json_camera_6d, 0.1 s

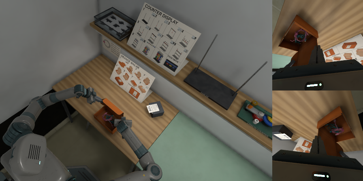R -105 232 1466, -7 -6 100, -99 -8 -7, 2. L -289 92 1537, 51 36 78, -22 -82 53, 2. Base. Camera 2308, 11 -56 -82
{"right": {"position": [-0.105, 0.232, 1.466], "rotation": [-0.088, 0.995, 0.055, -0.994, -0.084, -0.071], "gripper": 0.002}, "left": {"position": [-0.289, 0.092, 1.537], "rotation": [-0.832, 0.443, 0.335, -0.224, -0.819, 0.528], "gripper": 0.002}, "base": [0.000, 0.000, 0.000]}

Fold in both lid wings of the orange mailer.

{"right": {"position": [-0.116, 0.229, 1.469], "rotation": [-0.394, 0.917, 0.067, -0.903, -0.400, 0.158], "gripper": 0.003}, "left": {"position": [-0.284, 0.101, 1.533], "rotation": [-0.708, 0.684, 0.178, -0.579, -0.706, 0.408], "gripper": 0.004}, "base": [0.000, 0.000, 0.000]}
